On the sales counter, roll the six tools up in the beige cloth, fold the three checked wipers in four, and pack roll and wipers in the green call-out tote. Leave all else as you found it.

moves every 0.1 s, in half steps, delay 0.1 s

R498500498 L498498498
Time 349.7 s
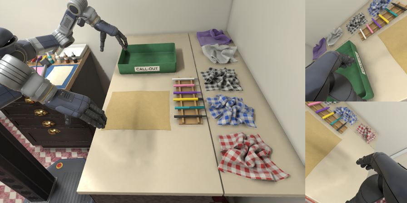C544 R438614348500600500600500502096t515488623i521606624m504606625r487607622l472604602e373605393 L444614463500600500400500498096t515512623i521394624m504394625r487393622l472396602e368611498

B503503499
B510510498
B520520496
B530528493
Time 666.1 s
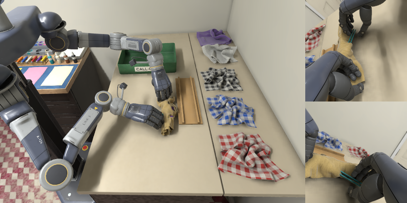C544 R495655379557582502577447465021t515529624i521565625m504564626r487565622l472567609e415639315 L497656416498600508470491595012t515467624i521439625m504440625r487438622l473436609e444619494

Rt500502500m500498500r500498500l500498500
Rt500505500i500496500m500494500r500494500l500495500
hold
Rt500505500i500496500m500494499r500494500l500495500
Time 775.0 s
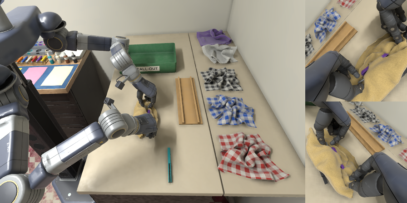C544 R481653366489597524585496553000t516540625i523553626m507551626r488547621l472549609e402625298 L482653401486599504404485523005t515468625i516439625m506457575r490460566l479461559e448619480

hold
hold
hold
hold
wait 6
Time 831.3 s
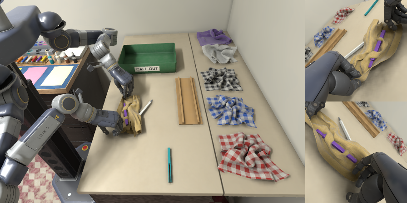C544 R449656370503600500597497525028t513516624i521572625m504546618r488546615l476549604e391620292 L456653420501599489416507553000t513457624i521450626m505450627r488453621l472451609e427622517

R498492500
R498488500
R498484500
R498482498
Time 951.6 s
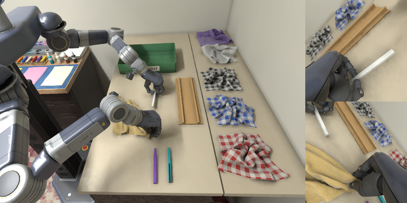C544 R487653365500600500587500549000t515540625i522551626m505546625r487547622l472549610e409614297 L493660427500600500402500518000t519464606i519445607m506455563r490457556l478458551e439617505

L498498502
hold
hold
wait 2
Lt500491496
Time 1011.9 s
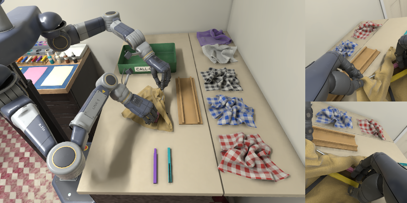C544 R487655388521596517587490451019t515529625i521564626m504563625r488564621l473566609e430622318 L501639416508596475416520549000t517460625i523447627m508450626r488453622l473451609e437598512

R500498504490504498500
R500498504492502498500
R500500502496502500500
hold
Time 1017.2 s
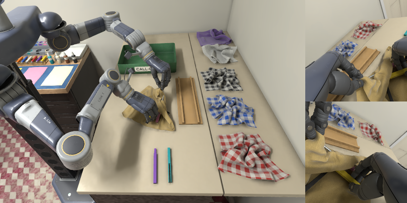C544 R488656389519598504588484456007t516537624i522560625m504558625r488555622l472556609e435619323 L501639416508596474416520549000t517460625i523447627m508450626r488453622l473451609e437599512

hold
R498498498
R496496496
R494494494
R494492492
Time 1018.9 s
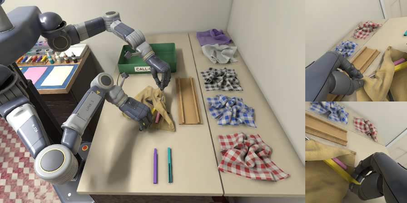C544 R481653376514599504591488459007t516537624i522560625m504558625r487555621l472556609e426617311 L501639416508596474416520549000t517460625i523447627m508450626r488453622l473451609e437599512

R487496475500496504500
R489496474498496504500
R491496472498494504500
R491494470500492504500
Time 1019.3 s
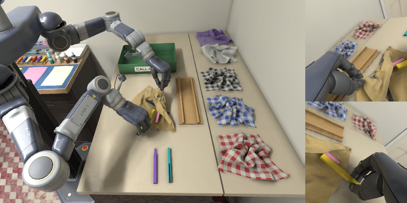C544 R479652370511599503592491462007t515537624i522560625m504558625r488555621l472556609e422616307 L501639416508596474416520549000t517460625i523447627m508450626r488453622l473451609e437599512

R493494466498490506500e467488469
R495494462498486506500e463486471
R498494460498486506500t499519493r500498499e459490468
R498494458498486504500
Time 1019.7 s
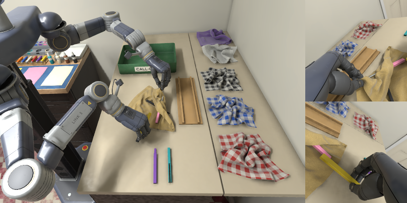C544 R478651362506600502595495471007t515537624i522559625m504559625r488554621l472556609e414614300 L501639416508596474416520549000t517460625i523447627m508450626r488453622l473451609e437599512

R498494458498486504500
R498494460498486506500
R497496466498486506500
R497496472498488504500
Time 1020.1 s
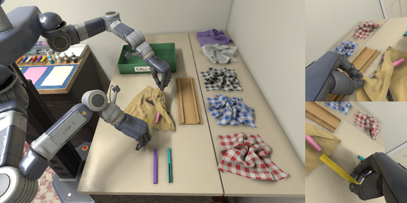C544 R478650352501600501598499483007t515537624i522559625m504559625r488554621l472556609e403613294 L501639416508596475416520549000t517460625i523447627m508450626r488453622l473451609e437599512

R497496478498492502500
R499498486e488494494
R498498496500498500500e498490498
Re502494500
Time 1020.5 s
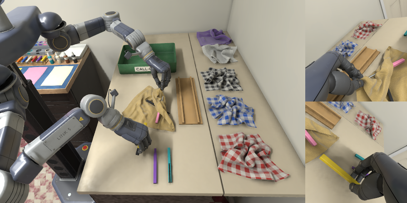C544 R478650349500600500599500487007t515537624i522559625m504559625r488554621l472556609e400612292 L501639416508596475416520549000t517460625i523447627m508450626r488453622l473451609e437599512

hold
R498498500
hold
R498500496500498500500
R498500490500496500500
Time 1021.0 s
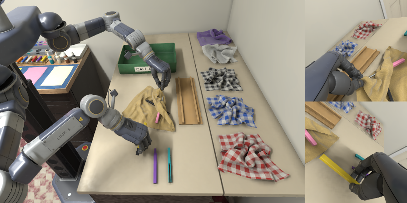C544 R478650349500600500599500487007t515537624i522559625m504559625r488554621l472556609e400611292 L501639416508596475416520549000t517460625i523447627m508450626r488453622l473451609e437599512

R497500482500494500500
R497498474500492500500
R497498466500490500500
R498500460500488500500
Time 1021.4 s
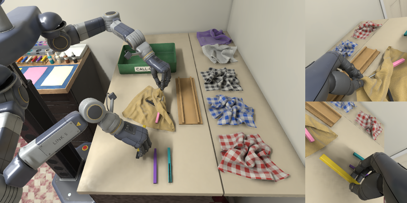C544 R478650345500600500600500492007t515537624i522559625m504559625r488554621l472556609e396612291 L501639416508596475416520549000t517460625i523447627m508450626r488453622l473451609e437599512

R498502458500486500500
R498502460500488500500
R497502462500490500500
R497504466500492500500e476500495
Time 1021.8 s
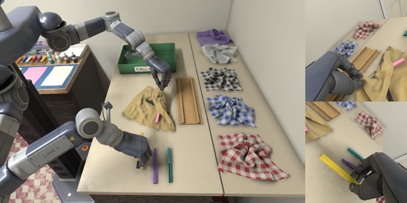C544 R477651335500600500600500501007t515537624i522559625m504559625r488554621l472556609e388613289 L501639416508596475416520550000t517460625i523447627m508450626r488453622l473451609e437599512

R497508472500494500500t500519493i498487495m501494498r500499500e482500497
R497510478e488504500
R497512484
R498512490
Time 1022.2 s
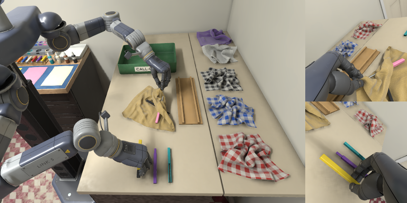C544 R477653328500600500600500506007t515537624i520559625m505559625r488555621l472556609e383614289 L501639416508596475416520549000t517460625i523447627m508450626r488453622l473451609e437599512

R498512494
R498512498
R498508500
R498506500
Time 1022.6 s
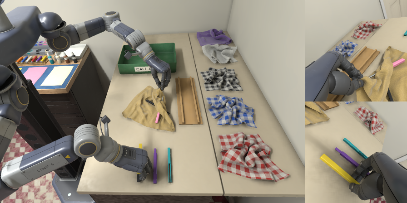C544 R477656327499600500600501506007t515537624i520559625m505559625r488555621l472556609e382616289 L501639416508596475416520549000t517460625i523447627m508450626r488453622l473451609e437599512

R498506502
hold
R498500502t501518493
hold
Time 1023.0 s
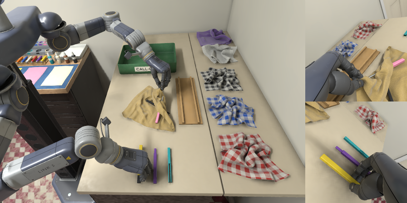C544 R477657327500600500600500506007t515537624i520559625m505559625r488554621l472556609e382617289 L501639416508596475416520549000t517460625i523447627m508450626r488453622l473451609e437599512

hold
hold
hold
R498500504
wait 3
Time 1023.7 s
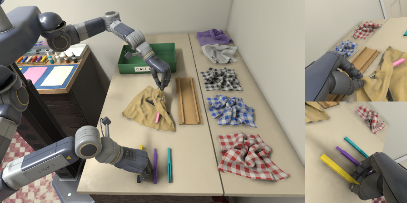C544 R477657327500600500600500506007t515537624i520559625m505559625r488554621l472556609e382617289 L501639416508596475416520549000t517460625i523447627m508450626r488453622l473451609e437599512

Rt500509497i500494498m500497498
Rt499500500i500499500m500499500r500500501
Rt500498500i500502500m500502500r500502500l500502500
Rt500498500i500503500m500503500r500504500l500503500
Rt500497500i500504500m500504500l500505500
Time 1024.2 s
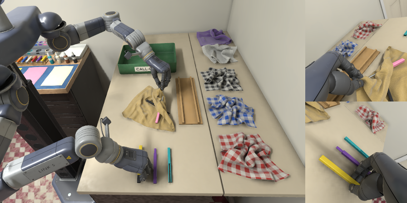C544 R477657327499600500600500506011t515535624i520561625m505561626r488555621l472558609e382617289 L501639416508596475416520549000t517460625i523447627m508450626r488453622l473451609e437599512

Rt500494500i500505500m500504500r500508500l500508500
Rt500495500i500503500r500507501l500508500
Ri501500500
Rm499500500r500503501
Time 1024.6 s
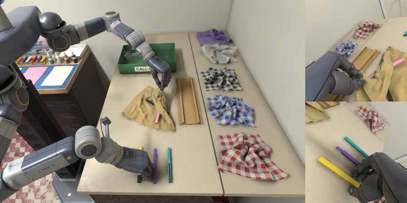C544 R477657327500600500600500506020t515530624i520565625m505564626r488563621l472566609e382617289 L501639416508596475416520549000t517460625i523447627m508450626r488453622l473451609e437599512

hold
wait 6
R498494500t500501500i500499500m500499500r500499500l500499500
R498490500
R498484502
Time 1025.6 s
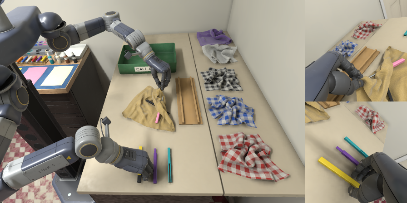C544 R477657327500600500600500506020t515529624i521564625m504564626r488565622l472567609e382617289 L501639416508596475416520549000t517460625i523447627m508450626r488453622l473451609e437599512

R498478504
R498472506
R500472512502502498500
R505476522504504498500e516488499
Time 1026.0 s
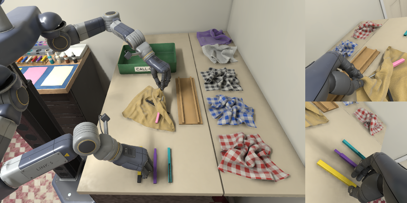C544 R477653327500600500600500506018t515530624i521563625m504563626r488564622l472566609e383615289 L501639416508596475416520549000t517460625i523447627m508450626r488453622l473451609e437599512

R509482532506508498500e524492501
R510488544510510498500e532498505
R512492553512512498500
R514494555510514498500
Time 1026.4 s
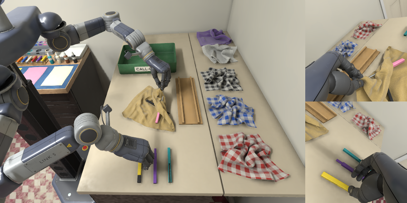C544 R479649334501600506600499500018t515530624i521563625m504563626r488564622l472566609e387613289 L501639416508596475416520549000t517460625i523447627m508450626r488453622l473451609e437599512

R514494557512514498500
R514494557512514498500
R514494557512514498500e545500516
R514494555512514498500
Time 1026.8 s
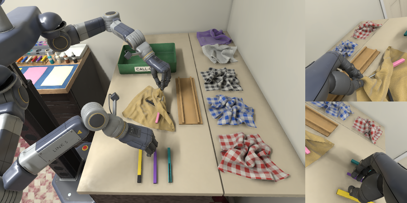C544 R483648348503599515599498488018t515530624i521563625m504563626r488564622l472566609e399615292 L501639416508596475416520549000t517460625i523447627m508450626r488453622l473451609e437599512

R514494555512514498500
R512494557512514498500
R512494555510512498500
R512496547508510498500
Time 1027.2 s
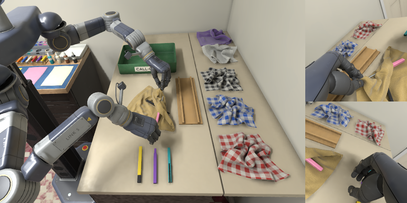C544 R487647359506597523598499478018t515530624i521563625m504563626r488564622l472566609e406616296 L501639416508596475416520549000t517460625i523447627m508450626r488453622l473451609e437599512

R509496538508510498500e531504519
R505496528506508498500e522496511
R503496518504504498500e514496507
R500498508e508502506
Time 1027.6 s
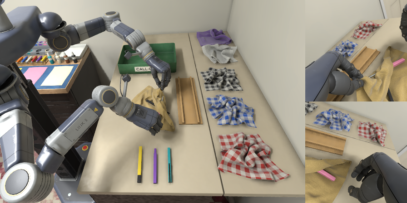C544 R489646369509595529596500471018t515530624i521563625m504563626r488564622l472566609e413616300 L501639416508596475416520549000t517460625i523447627m508450626r488453622l473451609e437599512

hold
hold
R500500504i500501500m500499500r500499500l500499500
R502504508t500501500i500499500
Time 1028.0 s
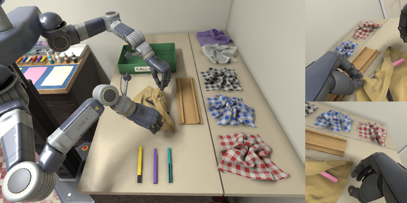C544 R489646369509595529596500470018t515530624i521563625m504563626r488564622l472566609e413617300 L501639416508596475416520549000t517460625i523447627m508450626r488453622l473451609e437599512

R504506512
R505508516
R507512520502500500500
R507514524
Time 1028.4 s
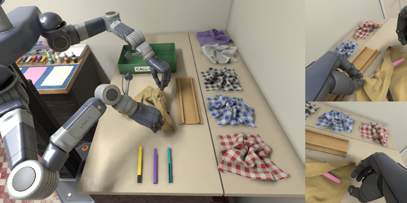C544 R491648372509595529596500471016t515531624i521562625m504562625r488563622l472565609e416618303 L501639416508596475416520549000t517460625i523447627m508450626r488453622l473451609e437599512

R509514526
R509514524
R507512522500498500500
R505510518
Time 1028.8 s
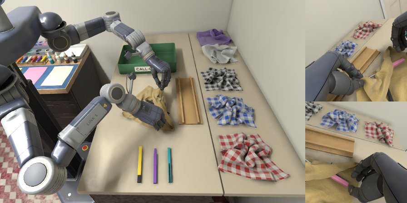C544 R493651377509595530596500471016t515531624i521562625m504562625r488563622l472565609e419620306 L501639416508596475416520549000t517460625i523447627m508450626r488453622l473451609e437599512

R503510514
R502508512
R500506510e506498504
R500506510
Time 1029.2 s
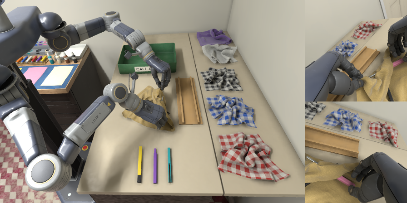C544 R494653381509595530596500472016t515531624i521562625m504562625r488563622l472565609e421621308 L501639416508596475416520549000t517460625i523447627m508450626r488453622l473451609e437599512

R500506508
R500506508
R500506508
R500504506
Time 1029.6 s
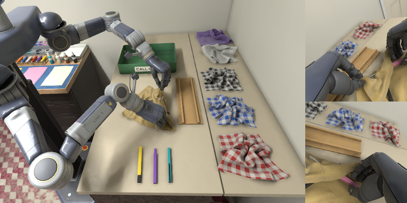C544 R495655383509595530596500472016t515531624i521562625m504562625r488563622l472565609e422621309 L501639416508596475416520549000t517460625i523447627m508450626r488453622l473451609e437599512

R500502504
R500502504
hold
hold
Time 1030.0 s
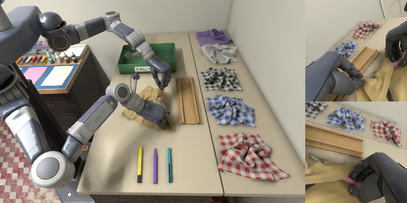C544 R495656384509595530596500472016t515531624i521562625m504562625r488563622l472565609e423621310 L501639416508596475416520549000t517460625i523447627m508450626r488453622l473451609e437599512

hold
Rt500505500i500496500m500495500r500495500l501495500
hold
Rt500505500i500496500m500495500r500495500l500495500
Rt500504499i500499500m500498499r500494500l500494500
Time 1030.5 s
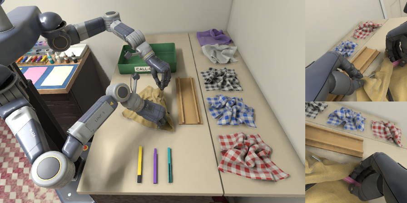C544 R495656384509595530596500472009t515535625i521559625m504558626r488558622l473561609e423621310 L501639416508596475416520549000t517460625i523447627m508450626r488453622l473451609e437599512

Rt501513496i500494498m500496498r500495500l500494500
Rt502521492i499490496m501493497r500495500
Rt502523491i499488496r500496498
Rt502522491r500496498
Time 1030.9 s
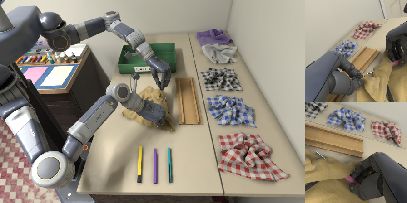C544 R495656384509595530596500472006t516537624i521558625m504557625r488555622l472555609e423621310 L501639416508596475416520549000t517460625i523447627m508450626r488453622l473451609e437599512

Rm500494497r500496498
Rr501497499
Rt501519493i500488496l500499500
Rt501518493i500489496m500494498
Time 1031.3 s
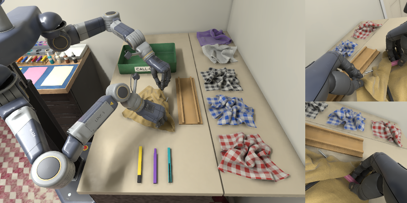C544 R495656384509595530596500472005t516538624i521559626m504557625r487553621l473555609e423621310 L501639416508596475416520549000t517460625i523447627m508450626r488453622l473451609e437599512

Rt501517494r500498499
Rt500515494i499490496m501495498
Rt500514495i499491497
Rt500513495r500499500
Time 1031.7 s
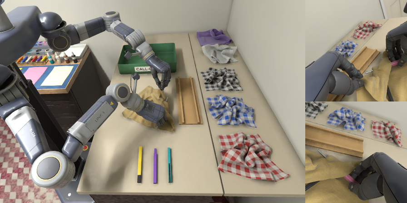C544 R495656384509595530596500472006t517537624i521559625m504557625r487553621l472554609e423621310 L501639416508596475416520549000t517460625i523447627m508450626r488453622l473451609e437599512

Rt500513496i500492498
Rm500496498
Rt500514495r500498499
hold
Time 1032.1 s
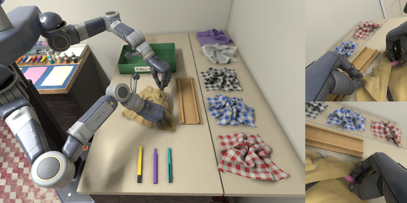C544 R495656384509595530596500472006t516537624i521559626m504557625r487553622l472554609e423621310 L501639416508596475416520549000t517460625i523447627m508450626r488453622l473451609e437599512

Rt500512496i499493497
R496498500t500511497m500496499
R496496500500498500500t500510497i500493498
R498496498498496500500t500511497
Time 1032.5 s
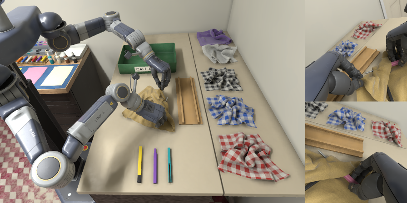C544 R495656384509595530596500472006t516537624i521559625m504557626r487553621l472554609e423621310 L501639416508596475416520549000t517460625i523447627m508450626r488453622l473451609e437599512

R498494496494496500500i500493498
R496494496494496502500t499510497l500499500
R494492496494492502500t499508498i499495499r501499500
R496492496492492500500t499506498m500497499
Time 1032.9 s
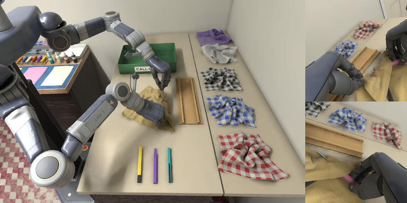C544 R494655383506596526597500476007t516536625i521559626m504556626r487553621l472553609e423619309 L501639416508596474416520549000t517460625i523447627m508450626r488453622l473451609e437599512

R496492496494494500500t499505498i500496499m500498499
R496494498496496502500t499505499
R498496498496498502500t499505499i500497499
Rt499504499i500498499
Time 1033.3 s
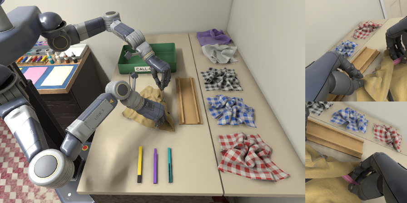C544 R494654382505597523598500480008t516535625i521558626m504556626r488553622l472553609e424618309 L501639416508596475416520549000t517460625i523447627m508450626r488453622l473451609e437599512

hold
Rr499500500
hold
Rt499505499
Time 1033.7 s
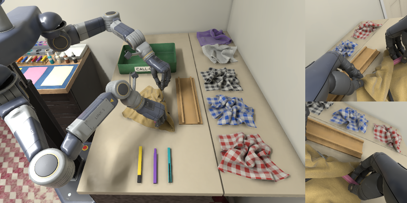C544 R494654382505597522598500480008t516535625i521558626m504556626r487553622l472553609e424617309 L501639416508596475416520549000t517460625i523447627m508450626r488453622l473451609e437599512

Rt500512497i500495499m500497499r501499500
Rt501519493i499491497m500495498r501498499
Rt502526490i499487495m500493497r501496499
Ri499486495
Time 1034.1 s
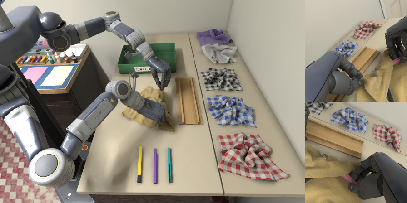C544 R494654382505597522598500480006t516537625i521559626m504556626r488553622l472553609e424617309 L501639416508596475416520549000t517460625i523447627m508450626r488453622l473451609e437599512

Ri499485494m501492496r500496498
hold
hold
hold
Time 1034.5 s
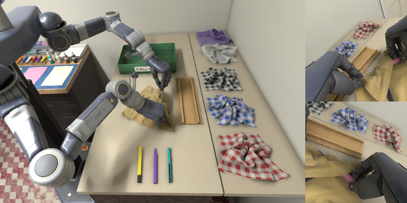C544 R494654382505597522598500480005t517537625i521559626m504556626r487551621l472553609e424617309 L501639416508596475416520549000t517460625i523447627m508450626r488453622l473451609e437599512

R496498498
R494498496
R494498494498498500500
R494498490
R493496486496500500500e496488492
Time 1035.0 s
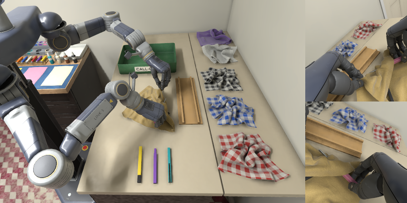C544 R494654381505597522598500480005t517537625i520559626m504556625r487551621l472553609e423617309 L501639416508596475416520549000t517460625i523447627m508450626r488453622l473451609e437599512

R491496484t500524490r501499500
R491498482496500502500
R491498482496500502500
R491496482496500502500
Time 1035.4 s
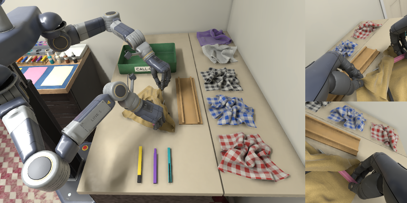C544 R492653377504598519598500480005t517537625i520559626m504556626r488551621l472553609e422616306 L501639416508596475416520549000t517460625i523447627m508450626r488453622l473451609e437599512

R491496484496500500500
R493496486496500500500
R492498488496500502500
R494498492
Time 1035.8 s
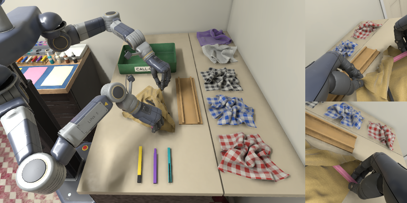C544 R491653373504599516598500480005t517537625i520559626m504556626r488551621l472553609e420615305 L501639416508596475416520549000t517460625i523447627m508450626r488453622l473451609e437599512

R496498496
hold
hold
R496498498
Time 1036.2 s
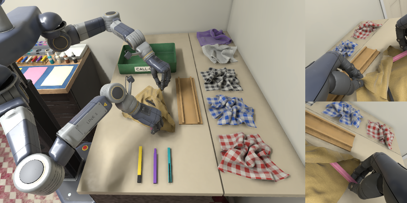C544 R490653372503599516598500480005t517537625i520559626m504556626r488551621l472553609e419615304 L501639416508596475416520549000t517460625i523447627m508450626r488453622l473451609e437599512

R494498494498500500500
R492498490t499524490r500497499
R491498486498500500500
R489498484498500500500
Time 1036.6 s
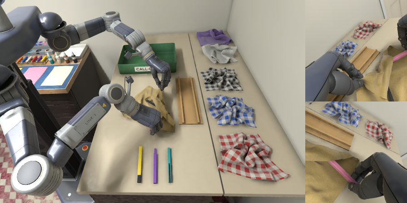C544 R489652370503599514598500480005t517537625i520559626m504556626r488551621l472553609e418615303 L501639416508596474416520549000t517460625i523447627m508450626r488453622l473451609e437599512

R487498479498500500500
R487496477496500500500e484492487
R487496479e486490489
R487496477496500502500e486494489
